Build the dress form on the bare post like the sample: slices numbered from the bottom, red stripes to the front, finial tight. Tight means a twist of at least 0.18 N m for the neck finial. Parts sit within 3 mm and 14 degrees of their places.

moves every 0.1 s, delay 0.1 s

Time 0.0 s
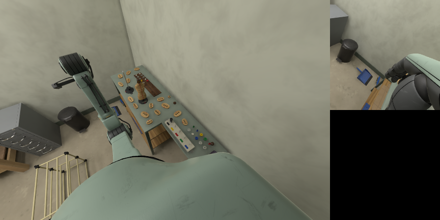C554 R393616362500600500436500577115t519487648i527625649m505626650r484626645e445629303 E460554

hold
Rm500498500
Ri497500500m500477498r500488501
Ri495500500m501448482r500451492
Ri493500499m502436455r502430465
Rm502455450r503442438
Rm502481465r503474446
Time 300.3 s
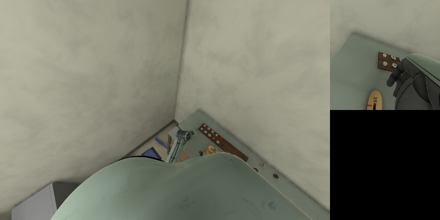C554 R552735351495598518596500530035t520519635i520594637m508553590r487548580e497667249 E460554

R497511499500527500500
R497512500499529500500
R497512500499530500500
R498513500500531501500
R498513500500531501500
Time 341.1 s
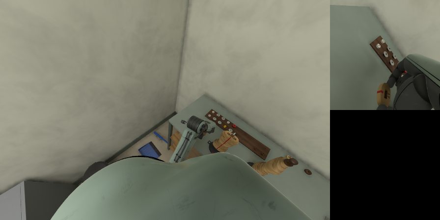C554 R569677328521595479571500571024t522527629i522586630m508554576r487552567e501667253 E460554

R500513500e502519503
R500508500e502512502
R500504500e501505501
hold
hold
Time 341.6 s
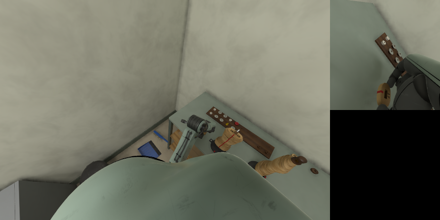C554 R569675328521595479570500571024t522527629i522586630m508554576r487552567e502666254 E460554

R496509500500501500500
R492517501500503500500
R493520501
R496518501500501500500
R498516500
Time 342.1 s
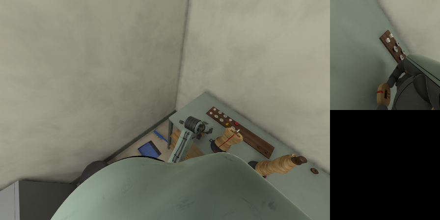C554 R567682329521595479572500569024t522527629i522586630m508554576r487552567e499666250 E460554

R499513499
R500507500
R500502500
hold
hold
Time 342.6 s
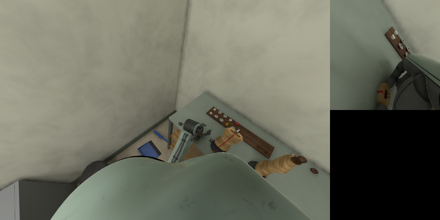C554 R566686329521596479573500569024t522527629i522586629m508554576r487552567e498667249 E460554

Rt500502499i500498500
R500501500t500501500i500499500
R500500500t500499500i500501500
R500498500
R500492500t500498500i500501500
R500486500t500498500i500501500
R500485499503497503500t499494504i499505505m500500501r500500501
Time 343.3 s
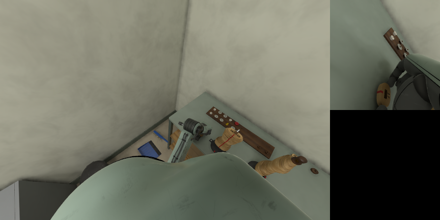C554 R566683328521596479573500569027t522524629i522588630m508554576r487552567e499666250 E460554

R499487498507494507500t497492510i498505509m500499506r500498505
R499492496508491510500t496494509m500500507r500498506
R498495495509489510500t498497505i499503505m500500507r500499506
R498496495509488511500t500500501m500500507r500499506
R498496496508487511500r500499506
